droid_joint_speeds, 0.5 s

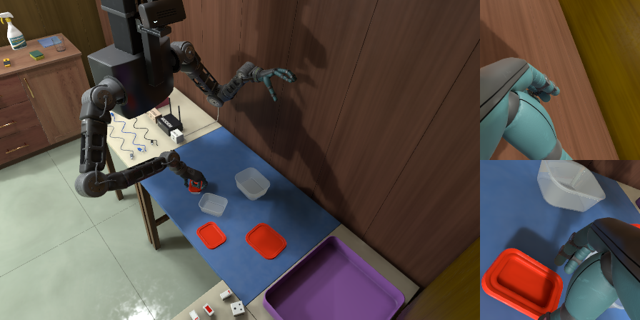R joints 35 47 -88 122 5 -57 61, 340 -62 60, 0 1 -100, 85 52 0, 62, tips 15 8 125, 24 85 125, 6 83 126, -10 40 65. L joints 18 25 0 130 16 -41 28, 590 241 557, 88 -28 -38, -43 -10 -90, 96, tips 15 12 123, 21 -106 124, 4 -106 125, -13 -107 122. Torso joints 449. Base. Camera 1040 -880 1312, -35 62 -70, 84 54 6

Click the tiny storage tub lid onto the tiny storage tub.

[-0.05, -0.13, -0.01, 0.05, -0.10, -0.19, 0.03, 0.53, 0.000, 0.004, -0.001, 0.000, -0.008, 0.000, 0.000, -0.008, 0.000, 0.000, 0.000, 0.000, 0.00, 0.00, 0.00, 0.00, 0.00, 0.00, 0.00, 0.00, 0.000, 0.000, 0.000, 0.000, 0.000, 0.000, 0.000, 0.000, 0.000, 0.000, 0.000, 0.000, 0.000, 0.000, 0.000, 0.000]
